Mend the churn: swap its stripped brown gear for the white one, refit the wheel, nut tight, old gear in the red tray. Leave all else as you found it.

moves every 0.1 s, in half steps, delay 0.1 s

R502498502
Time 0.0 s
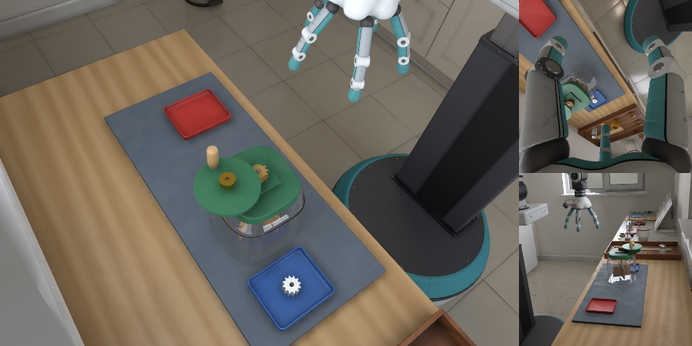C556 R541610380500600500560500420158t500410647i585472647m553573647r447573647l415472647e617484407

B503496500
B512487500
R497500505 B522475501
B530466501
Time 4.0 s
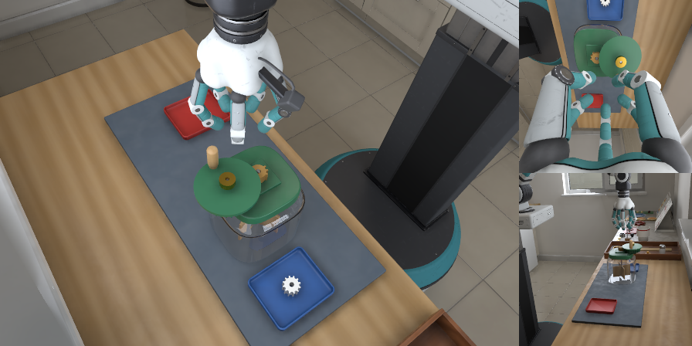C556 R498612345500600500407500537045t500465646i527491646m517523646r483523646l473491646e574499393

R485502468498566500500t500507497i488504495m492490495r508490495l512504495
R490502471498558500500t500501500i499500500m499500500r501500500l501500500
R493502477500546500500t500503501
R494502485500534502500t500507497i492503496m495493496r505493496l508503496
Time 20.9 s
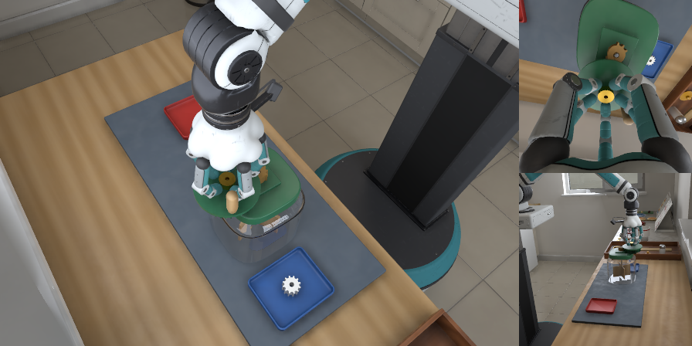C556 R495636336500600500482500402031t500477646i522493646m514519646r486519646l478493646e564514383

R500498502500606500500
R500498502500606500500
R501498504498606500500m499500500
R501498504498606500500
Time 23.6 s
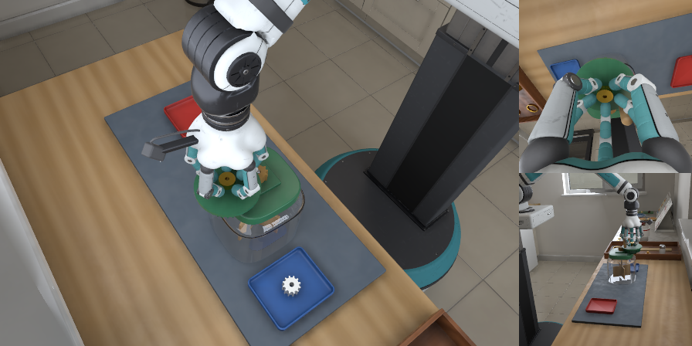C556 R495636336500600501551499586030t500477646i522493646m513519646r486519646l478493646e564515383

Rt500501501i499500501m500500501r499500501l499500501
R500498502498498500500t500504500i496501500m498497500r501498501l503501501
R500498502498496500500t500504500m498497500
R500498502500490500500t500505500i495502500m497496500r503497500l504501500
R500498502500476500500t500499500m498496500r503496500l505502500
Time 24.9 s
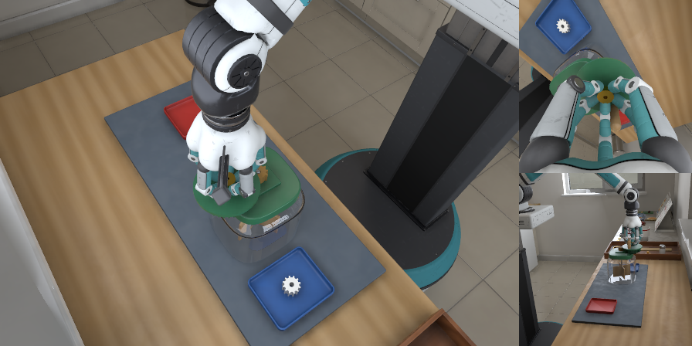C556 R495637335500600501434499576019t500482646i518495646m509515645r489514645l483495645e564515383

R503494504500394500500m491483489
R503494504500394500500
R503494504500394498500
R503494504500394498500
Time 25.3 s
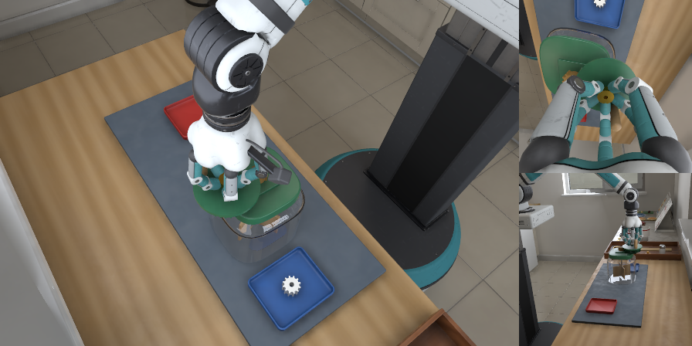C556 R495637335499600500400499505019t500482646i518496646m509515645r489514645l483495645e564514383

R503494504500394500500
R503494504500394500500
R503494504500394500500
R503494504500394500500
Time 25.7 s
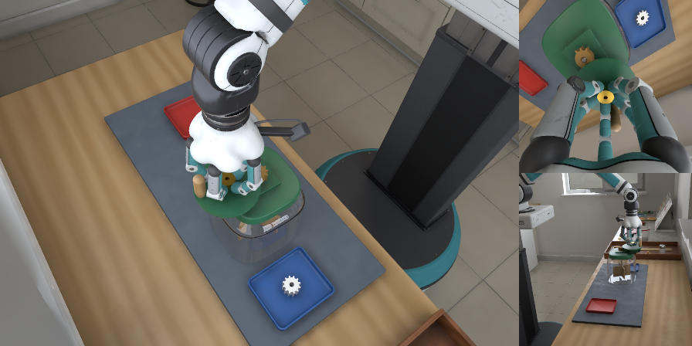C556 R495637335500600500427500432019t500482646i518496646m509515645r489514645l483495645e564515383

R503494504502394500500
R503494504502394500500
R503494504500394500500
R503494504500394500500
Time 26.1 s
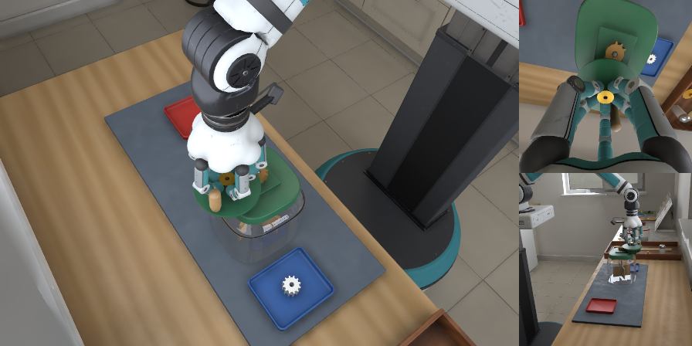C556 R495637335500600500499500400019t500482646i518496646m509515645r489514645l483495645e564515383

R503494504500394500500
R503494504500394500500
R503494504500394500500i480506488m492482489r512487490l518505490
R501494504500394500500
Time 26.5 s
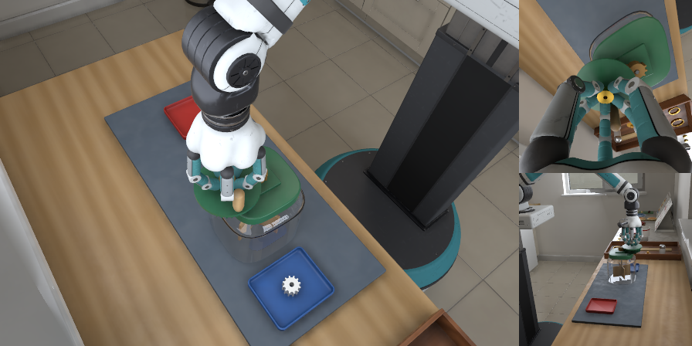C556 R495636335500600500571500430019t500482646i518496646m509515645r489514645l483495645e564515383

R501494504500394500500
R501494504500394500500
R501494504498398500500
R501494504498416500500
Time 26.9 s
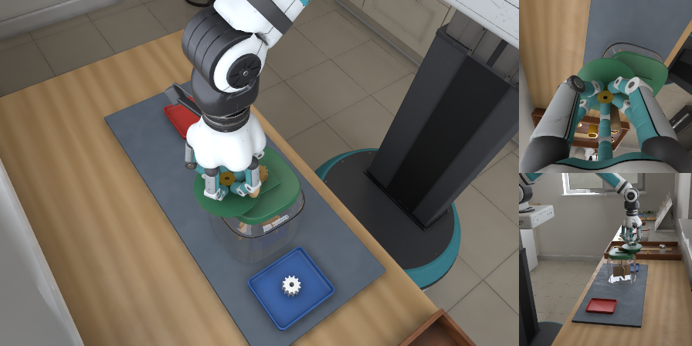C556 R495636335500600500600500502019t500482646i518496646m509515645r489514645l483495646e564515383

R501494504500438500500
R501494504500466500500
Rt499514492m493482489r513488490
Rt499512493i483505490m495485491r511491492l515504491
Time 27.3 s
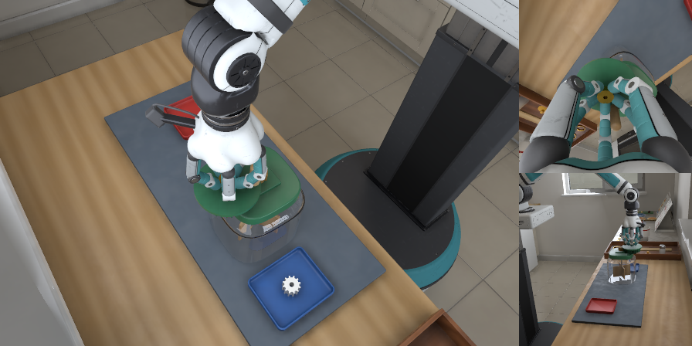C556 R495636335500600500592500540019t500482646i518496646m509515645r489514645l483495646e564515383

Rt499514493i481506489m493483490r512489491l517505490
Rt500511494i485505491m494487492r509491493l514504492
Rt500504498i495502497m498495498r503497498l505501498
R501494504500502500500t500499500i500500499m500501500r499500500l500499500
R501494504500506500500i501500500l499500500
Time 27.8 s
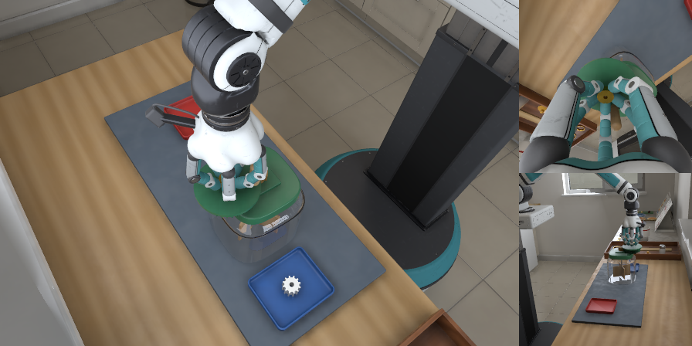C556 R495636335500600500592500539021t500481646i519495646m510515646r489515645l482495646e564515383

R501496504500512500500t500499500m500500499r500501500
R501496504500524500500m501500499r500501499l500500499
R500498502500542500500t500497499i503499500m502502500r499502499l498499499
R500498502500570500500t500497499r498502499
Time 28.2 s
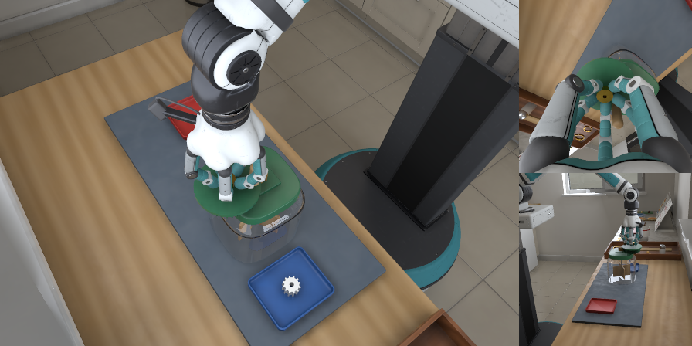C556 R495636335500600500597500526024t500479646i520495646m511516645r488516645l480495647e564515383

R503500504500592500500r498502500
R503498504500602500500t500499500l498499500
R500498502500604500500i501499500m501502500
R500498502500606500500
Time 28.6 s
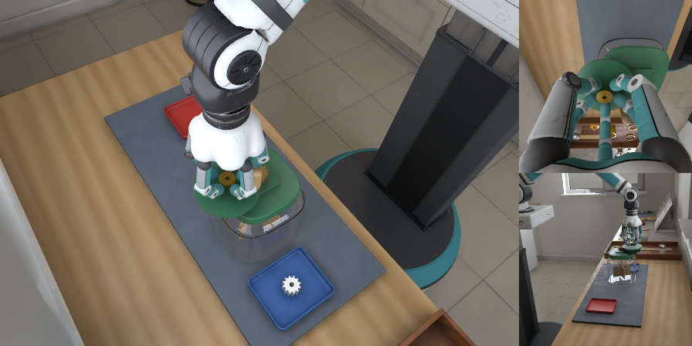C556 R495636336500600500591500458029t500476645i522494646m513518646r487518645l478494646e564514383

R500498502500606500500
R502498502500604500500m500502500
R502498502500604500500
R500498502500604500500
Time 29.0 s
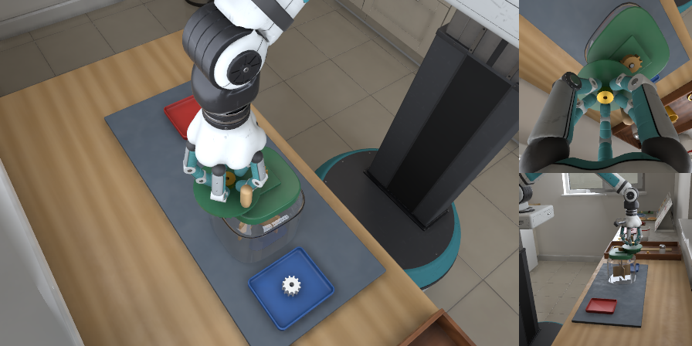C556 R495636336500600500533500406030t500476646i523493646m514519646r486518645l477493646e564515383

R500498502500604500500
R500498502500606500500
R500498502500606500500
R500498502500604500500m498501500
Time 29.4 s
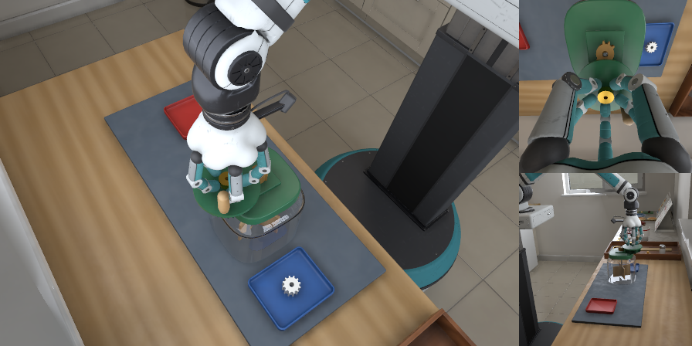C556 R495636336500600500456500410031t500476646i523493646m514520646r486518645l477493646e564515383

R500498502500604500500
R500498502500604500500
R500498502500604500500
R501498504500606500500m499500501
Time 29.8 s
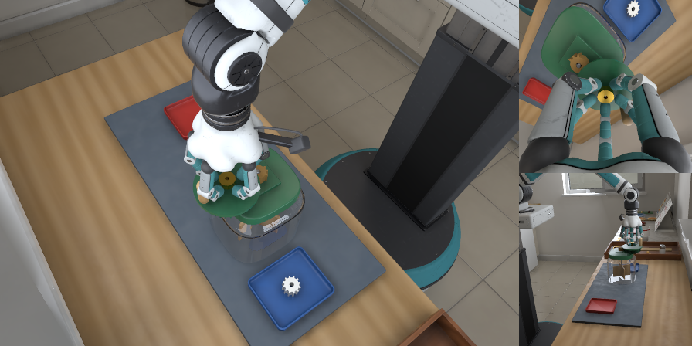C556 R495636335500600500405500468031t500476646i523493646m513520646r486518645l477493646e564515383

R501498504500606500500
R501498504500604500500
R501498504500604500500m499499500
R501498504500606502500
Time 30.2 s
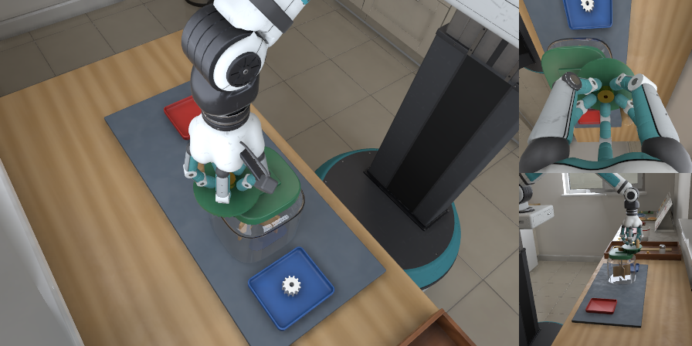C556 R495636335500600501411500546031t500476646i523493646m513520647r486518645l477493646e564515383

R501498504498606502500
R502498502498604500500m499500499
R502498502500604500500
R500498502500604500500
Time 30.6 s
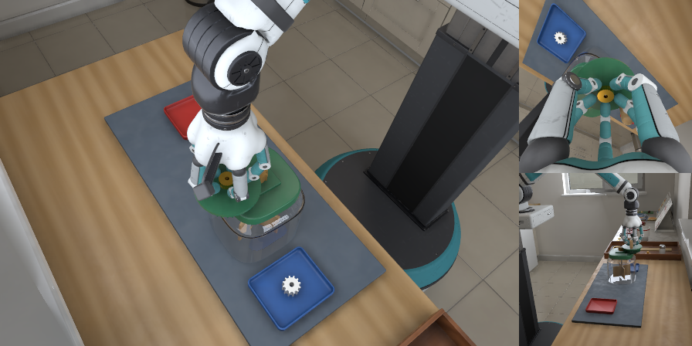C556 R495636335500600500471500596030t500476646i523493646m513519646r486518645l477493646e564515383

R501498504500602500500
R501498504500584500500
R502498502500562500500m499501500
R502498502500534500500m500502500
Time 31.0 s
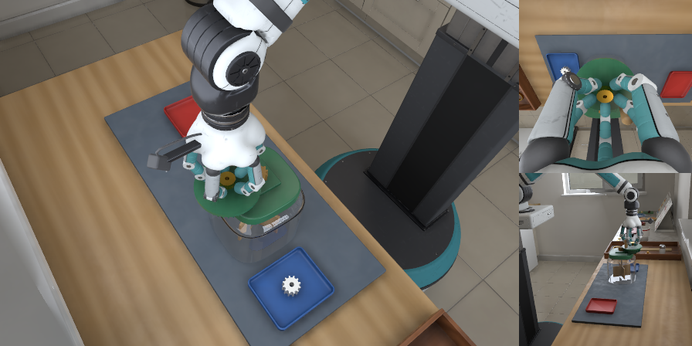C556 R495636335500600500538500592030t500476646i523493646m513518646r486518645l477493646e564515383

hold
hold
Rt500500501i499500501m501501501r499501502l500499501
R501496504500496500500t500503501i496501501m499498501r501499502l503500501
R501496504500494500500i496501500
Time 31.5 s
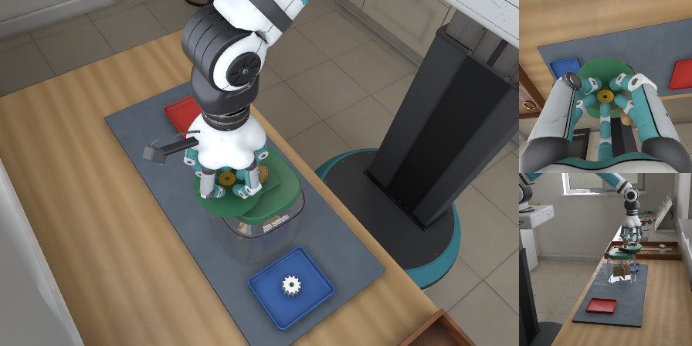C556 R495636335501600500547499588031t500476646i523493646m513519646r486519645l477493646e564515383

R500498502498490500500t500505500i494501499m498496500r503496500l505502500
R500498502498476500500t500503500m498496500r504495500l505502500
R500498502500458500500t500499500i499500500m498496500
R503498504500430500500t500504498i494501497m497496498r504495497l506502497
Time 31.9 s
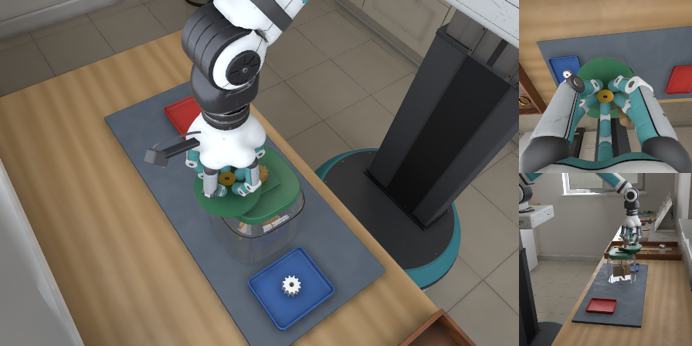C556 R495636335500600500537500593024t500480647i519494647m512516646r488516647l481494647e564515383

R503498504500408500500t500509495i488503493m494492494r506492493l511504493
R500498502500398500500t500512494i483504490m491488491r509488490l515506490
R500498502500396500500i482505490m491488491
R500496502498394500500t500511494i482504490m491487491r510488491l515506490
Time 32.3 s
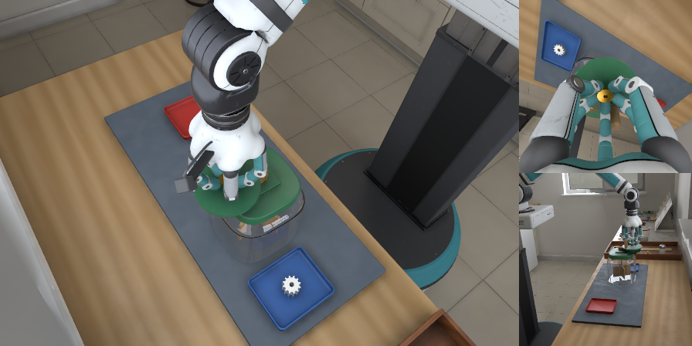C556 R495636335500600501475500597020t500481646i518496646m510515646r489514646l483494646e564515383

R502496502498394500500t500509495i484503492m493489493r508490493l513506492
R503496504500396500500t500511494i482503490m492487491r510488491l515507491
R502496502500396500500t500512494i480503489m491485490r511486490l516507490
R502496502500394500500t500513493i479504488m490484489r511485489l517507489
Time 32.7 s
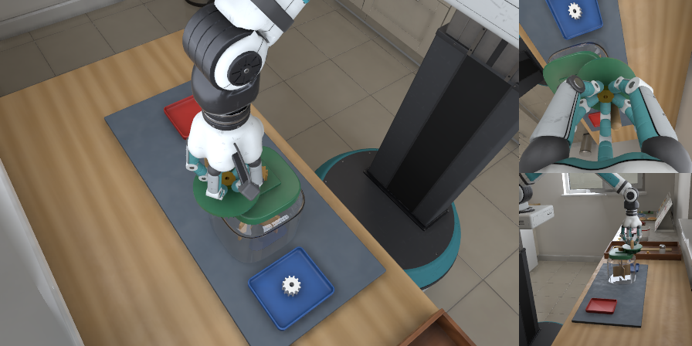C556 R495636335500600500413500550020t500482646i518496646m510515645r490514646l483494646e564514383

R503496504500394500500
R503496504500396500500l517507489
R503496504500396500500
R503496504502394500500
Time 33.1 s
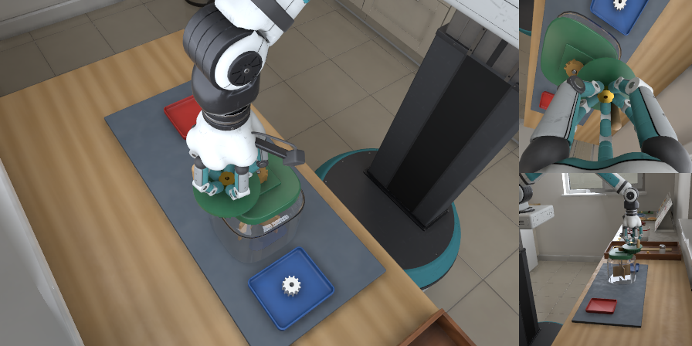C556 R495636335500600500404500473019t500482645i518496646m510515645r490514646l483494646e564514383

R503494504502394500500
R503494504500396500500
R503496504500396500500
R503496504500394500500
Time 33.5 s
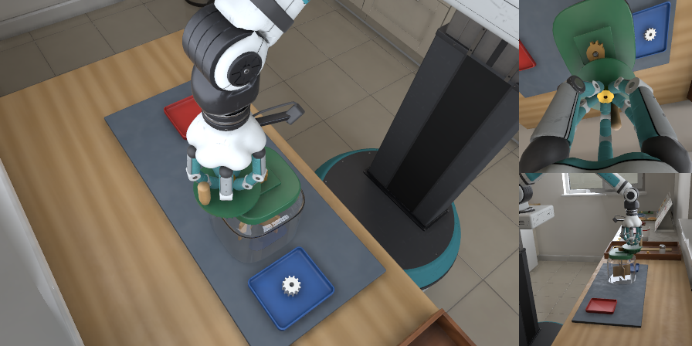C556 R495636335500600500452500412019t500482645i518497646m510515645r490514646l483494646e564514383

R503494504500394500500
R503494504500396500500i479503488l517508489
R503496504500396500500
R501494504500396500500
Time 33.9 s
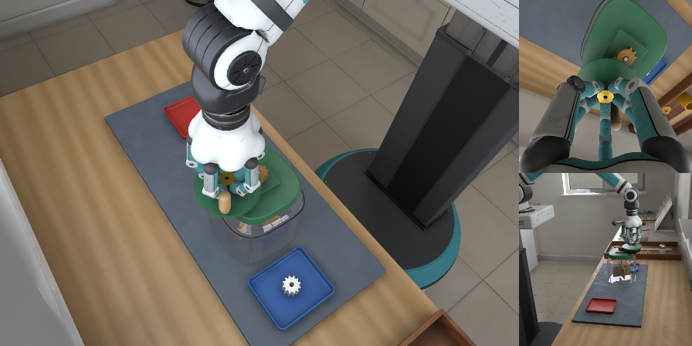C556 R495636335500600500530500404019t500482646i517497646m510515645r489514646l483494646e564514383

R501494504500394500500
R501494504500394500500
R501494504500396502500
R501494504500396502500
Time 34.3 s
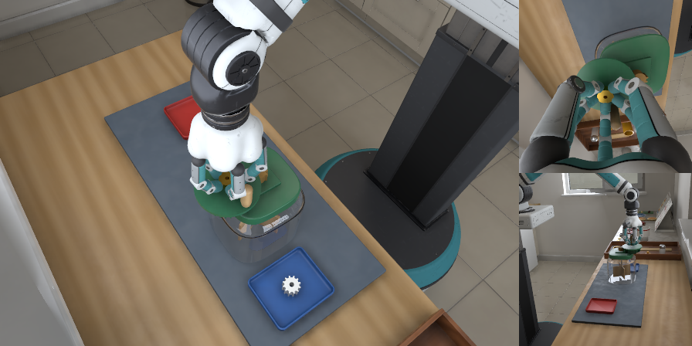C556 R495636335501600500589499455019t500482646i517496646m510515645r489514646l483494646e564515383

R501494504500398500500i479502488r512486490l517509489
R501494504500416500500
R501494504500438500500
R501494504500466500500
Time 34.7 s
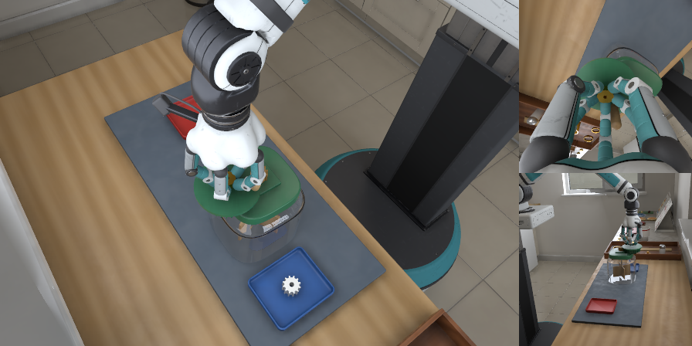C556 R495636335500600500597500525019t500482646i517496646m510514645r490514646l483495646e564514383

hold
hold
hold
Rt500510495i484503491m492488492r508489493l513506492
R501496504498504500500t500503499i494501498m497496498r503496498l505502498
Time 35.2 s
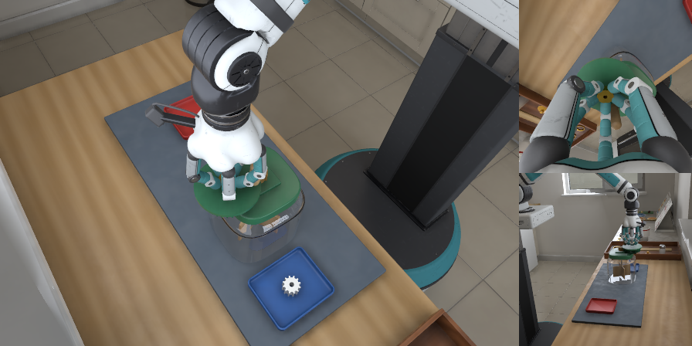C556 R495636335500600500592500540019t500482646i517496646m510514645r490515646l483495646e564515383

R501496504498506500500t500499500i501500500m500501500r500501500l499500500
R501496504500510500500
R501496504500524500500t500500499m500501499r500501499
R500498502500542500500t500500499i501500499m501501499r500500499l500500499
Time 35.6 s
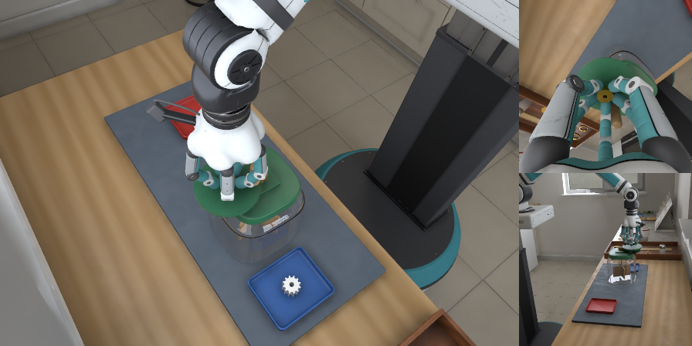C556 R495636335500600500594500533023t500480646i519495646m511516646r489516646l481494647e564514383

R500498502500570500500t500498499i503499499m502502499r498502499l498499499
R500498502500594500500t500497500i503499500m502503500l497498499
R501498504500604500500r498502500
R503498504500604500500t500499500l499499500
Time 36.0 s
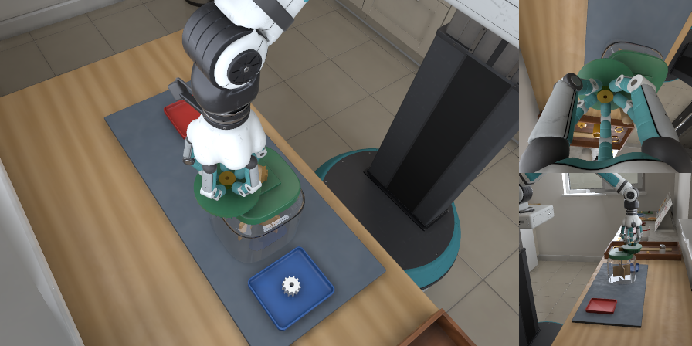C556 R495636335500600500597500476028t500477646i521494646m513517645r487518645l479493645e564514383

R502498502500604500500
R502498500500606500500
R500498502500606500500
R500498502500606500500
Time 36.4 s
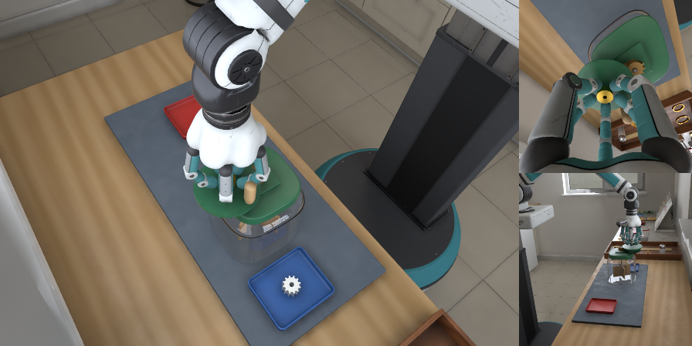C556 R495636335500600500551500414029t500477645i522494646m514518645r487519646l478493645e564514383

R500498502500606500500
R500498502500604500500m498500500
R500498502500604500500
R500498502498606500500
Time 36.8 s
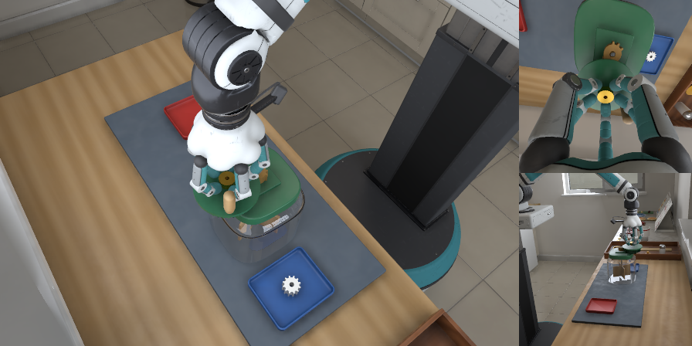C556 R495636335500600500474500403029t500477645i522494646m514518645r487519646l478493645e564515383

R500498502498606500500
R501498504500604500500m499501501
R501498504500604500500
R500500502500606500500
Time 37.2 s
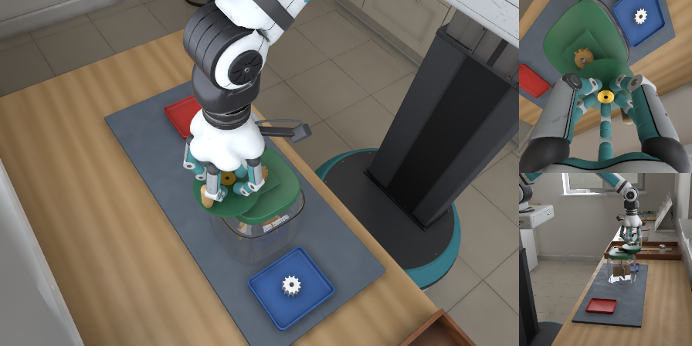C556 R495636335500600500413500451029t500477645i522494646m513518646r487519646l478493645e564514383

R500498502500606500500m499500500
R501498504500606500500
R501498504500606500500
R501498504500604500500m499500499
